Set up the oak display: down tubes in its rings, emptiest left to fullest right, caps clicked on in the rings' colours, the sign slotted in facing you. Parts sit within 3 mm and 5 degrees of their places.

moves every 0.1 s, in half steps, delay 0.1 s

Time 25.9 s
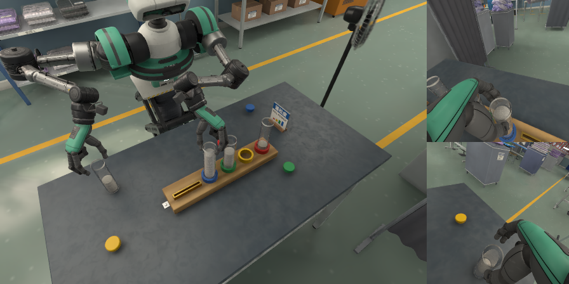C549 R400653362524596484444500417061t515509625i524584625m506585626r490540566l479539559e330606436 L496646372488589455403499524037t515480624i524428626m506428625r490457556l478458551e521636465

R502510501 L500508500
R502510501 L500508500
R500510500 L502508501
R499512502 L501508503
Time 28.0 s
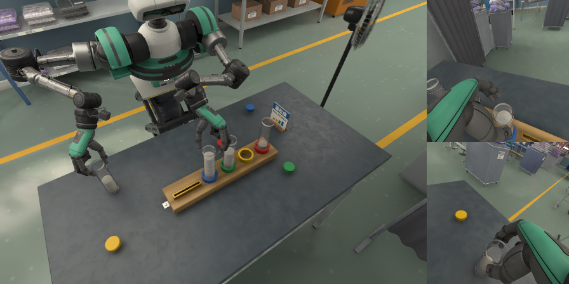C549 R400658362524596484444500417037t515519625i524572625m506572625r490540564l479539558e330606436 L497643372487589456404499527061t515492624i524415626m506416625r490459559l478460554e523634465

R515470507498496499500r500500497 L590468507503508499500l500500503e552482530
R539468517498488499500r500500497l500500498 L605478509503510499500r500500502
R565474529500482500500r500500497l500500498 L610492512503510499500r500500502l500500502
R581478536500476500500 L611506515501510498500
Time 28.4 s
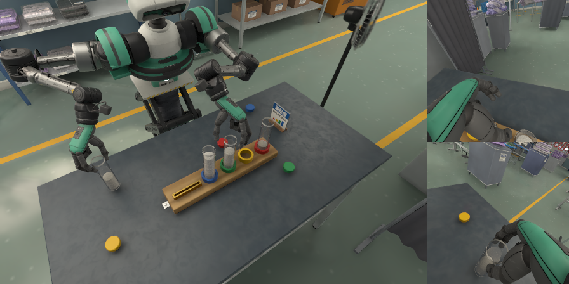C549 R404653364525596484447500415037t515520624i524571625m506571625r490540560l479540555e331607435 L514636373485590458405500533064t515493624i524414626m507414625r490459564l478461558e533629471

R592482541500474500500 L608520516501508498500r500500502
R597484544500472500500t502516497r500501498l500501498 L604532518501508498500r500501501l501500501
R597484544500472500500 L602540519501510498500
R596484543500472500500e564548436 L601546520503510499500
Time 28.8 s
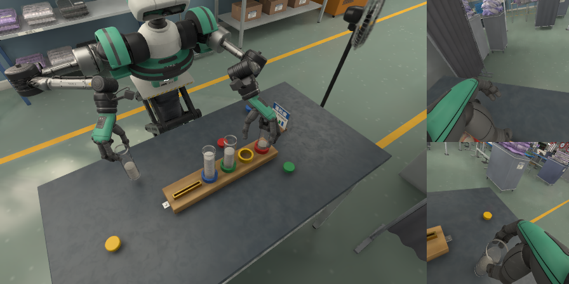C549 R423649372527596489464500407037t515520624i524571625m506571625r490540558l479540553e338616423 L537640376483590460408500539063t515493624i524414626m506414625r490459566l478460559e543633481

R597486544500472500500r499501499l500501499e571542438 L599548522503508499500
R596486546500472500500e581538442 L594554523501508498500
R595488548501474498500e585534447 L588562522501510498500
R596486546500474500500r500502499l500501500 L578574518502510497500
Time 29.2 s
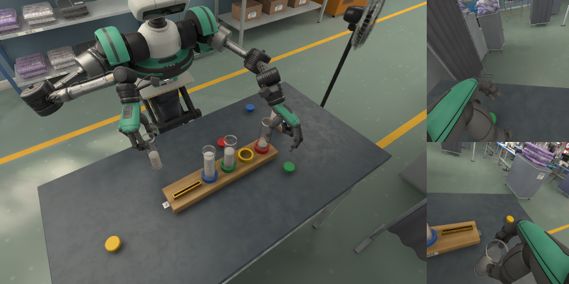C549 R444646382528596495484500401037t515519624i524571625m506571625r490541557l478541551e353626410 L558650381481591463411500546063t515493624i524414626m506414625r491460566l479460560e549636491

R597484544500472500500 L568582516502508497500
R597484544499472497500 L549590512503508499500
R598486543499472497500 L534594510503508499500
R599486538500472500500 L518580504501508498500
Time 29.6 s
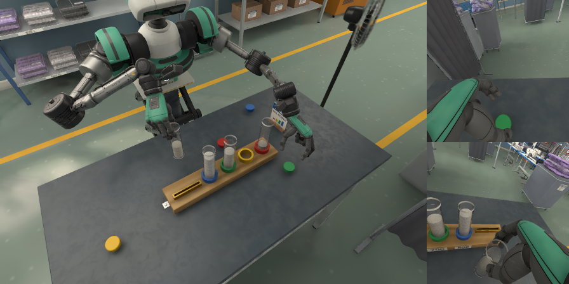C549 R465643391529596501504500400037t515519624i524571625m506571625r490543556l478542551e374631400 L573668384479592467415500552063t515493624i524414626m506414625r491460566l479460560e550642497

R600484532500472500500e591494486 L506558501
R603482524501472498500e585488492 L500530500
R604482515499474497500e584488498
R606482505499474497500e581488503 L499500502
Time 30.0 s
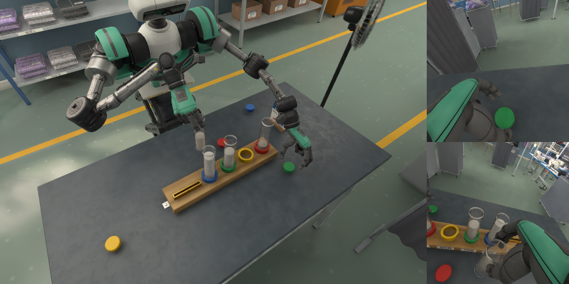C549 R487640398527596507525500403037t515519624i524571625m506571625r490543556l478542551e394631397 L575681385479592468417500555063t515493624i524414626m506414625r491460566l479460560e549646498

R606482493499472497500e576484507
R605482479499472497500
R603488470501474498500
R598496464501474498500 L500500500500502500500
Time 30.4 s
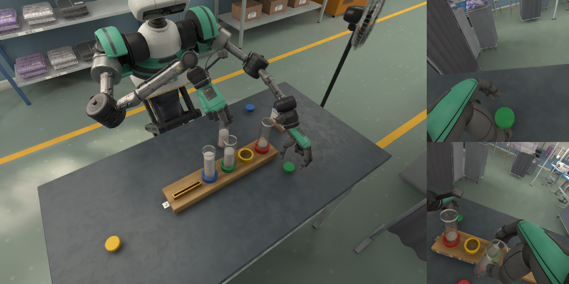C549 R510636398525596512544500410037t515519624i524571625m506571625r490543556l478542551e411627399 L575681385479592468416500555063t515493624i524414626m506414625r491460566l479460560e549646498

R588506461499476497500
R563520466498480496500
R535530477499486497500
R513522487499494497500
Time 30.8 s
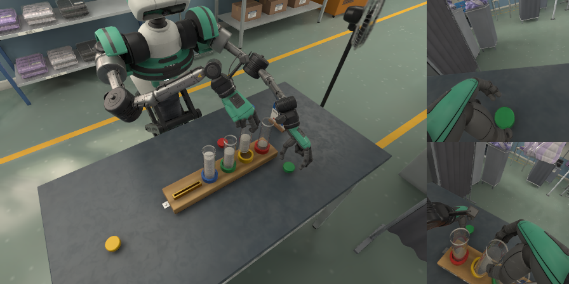C549 R528638391522596517559500420037t515519624i524571625m506571625r490543556l478542551e424625403 L575682385479592468417500556063t515493624i524414626m506414625r491460566l479460560e549646498

hold
hold
hold
hold
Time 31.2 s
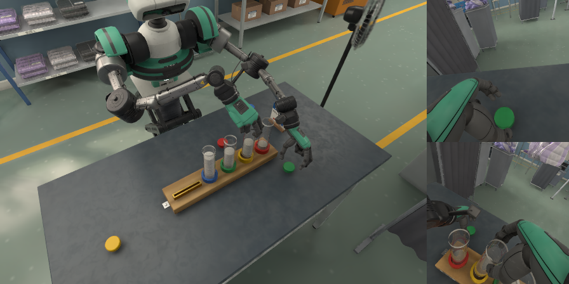C549 R530641389523596517562500421037t515519624i524571625m506571625r490543556l478542551e424626403 L575681385479592468417500556063t515493624i524414626m506414625r491460566l479460560e549646498

R497504501 L499502502
R495508504 L499506502
R495510504 L499508502
R497508505 L499510502
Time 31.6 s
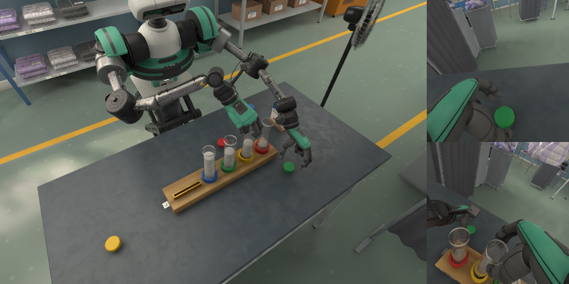C549 R530642390523596517562499421037t515519624i524571625m506571625r490543556l478542551e424627403 L575682385479592468417500556063t515493624i524414626m506414625r491460566l479460560e549646498

R498510503 L499508502
R497510501 L500508500
R498510499 L500508500
R500510500 L498508499
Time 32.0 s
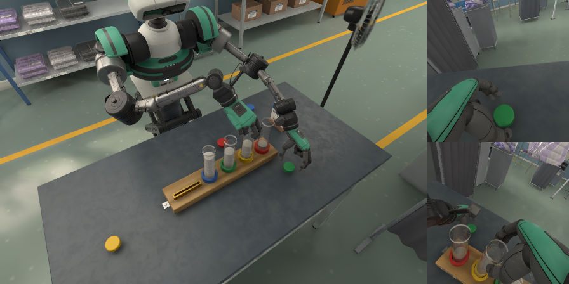C549 R529644390523596517562499421037t515519624i524571625m506571625r490543556l478542551e423629403 L575685385478592468417500556063t515493624i524414626m506414625r491460566l479460560e548647498

R500512500 L498508499
R500510500 L499508502
R499510502 L499508502
R499510502 L500508500
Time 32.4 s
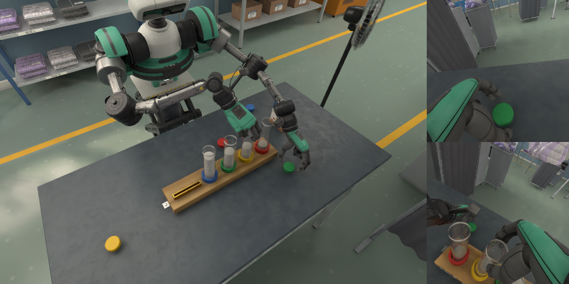C549 R529647390523596517562499421037t515519624i524571625m506571625r490543556l478542551e423630403 L575686385479592468417500556063t515493624i524414626m506414625r491460566l479460560e548648498

R499510502 L500508500
R500510500e497498498
R500510500
R500506500
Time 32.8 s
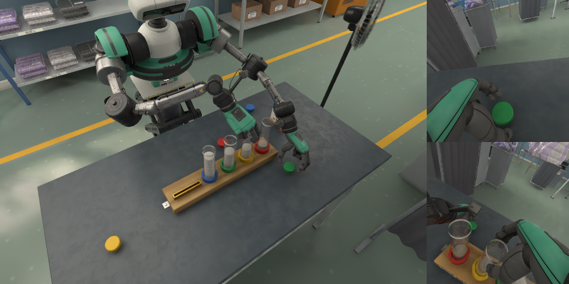C549 R529649390523596517562499421037t515519624i524571625m506571625r490543556l478542551e422631403 L575688385479592468417500556063t515493624i524414626m506414625r491460566l479460560e548648498

hold
hold
R500502500500502500500t500514497i499492498m500493498 L498504499t500498500m500502500
R500500500500504500500t500506499i500497499m500497499 L498508499t500493500i500506500m500507500
Rt500499500i500501500m500501500 L498508499t500488500i500511500m500512500
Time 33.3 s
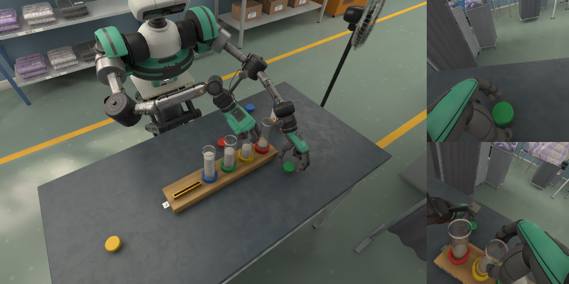C549 R529649390523596517561499421037t515519624i524571625m506571625r490543556l478542551e422631403 L575688385479592468417500556063t515492624i524414626m506414625r491460566l479460560e548648498

Lt500488500i500511500m500512500
Rt500499500i500502500m500502500 Lt500489500i500511500m500512500
R499496502t500498500i500502500m500502500 L500498500t500494500i500509500m500507500
R499476502t500496500i500505500m500505500 Lt501489498i499506499m500505498r500500499l500500499
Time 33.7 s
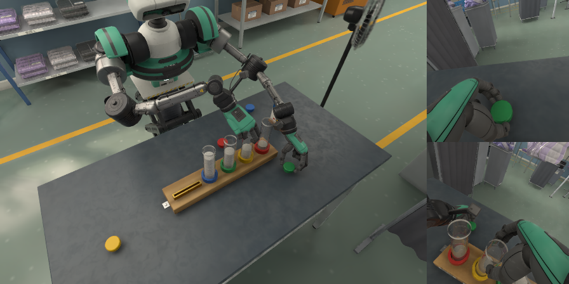C549 R529650390523596517560499420041t515517624i524573625m506573625r490543556l478542551e422631403 L575689385479592468417500556041t515482625i524425626m507426626r491460566l479460560e547649498

R499452502t500491500i499511500m500511500r500499502l500500503 Lt502474493i498511497m499510496r500500497l500500497
R491438511500502500500t500491500i499511500m500511500r500498506l501498505 Lt503463487i498516495m499515493
R477438526500504500500t500494500r500499505l501497506 L500494500t503465488i498517495r500500497
R454452547501506498500r500497504l500499503 L499474502t503463487i498521494m500520493r500500497l501500498
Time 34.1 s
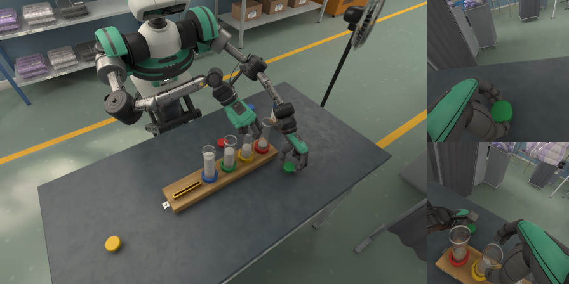C549 R529641391523596517560499420058t515510624i524583625m506583625r490542558l478542553e423627402 L575689385478592468417500556038t516480624i524426626m506427625r491460563l479460557e547649498

R434476565503506499500r500498503l500500502e457502485 L497448501l501499498
R427514568503508499500r500499503l500500502e447518486 L490422496r499500497l500500498
R432546564502508501500r500500502 L483404494500502500500m499519493r499500497l500500498
R446576553502506501500r500500502 L469400490500504500500e511464486
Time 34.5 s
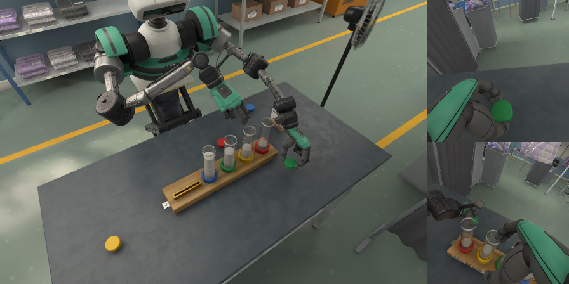C549 R517636403526595516555499417063t515507624i523586625m506585625r490539563l478540557e415627400 L574679385478592468417500556037t515480624i525427625m507428625r491460561l479460555e549646498

R462594542503506499500r500500502l501500501 L455402486500504500500r500499498l500499498
R477604533503508499500r500501501 L441412482
R485606524503508499500r500501501 L428420479500504500500
R490606515503506499500l500499501e475544513 L417428479r500499499l500499498
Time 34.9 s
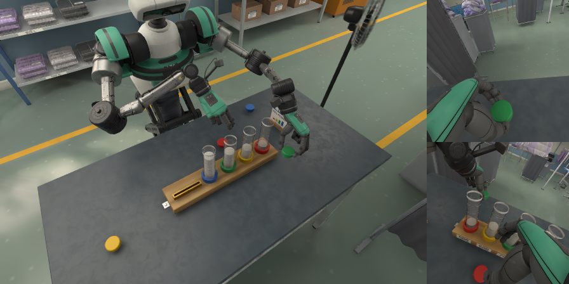C549 R508655412527595515551500414063t515507624i523586625m506586625r490539566l479540559e406639400 L565659382478592468418500557037t515480624i525427625m506428625r490460558l478459553e550639494

R494602510503506499500e478538512 L413434481502504501500
R497584505500506500500 L409438483502504501500
R498560503500504500500 L407444487500504500500r500499499
R501530503 L402450495e483480471
